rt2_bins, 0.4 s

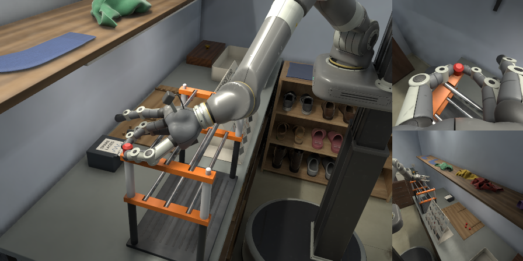R 576 695 347, 80 44 -42, 51 -85 9, 14, tips 0 -19 173, 30 95 176, 0 19 177, -30 100 175. Base. Camera 262 1267 820, 22 -81 -54, -95 -30 5

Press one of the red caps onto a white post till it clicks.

0 128 128 144 128 128 128 254 128 121 135 128 125 130 128 136 138 128 125 129 128 128 128
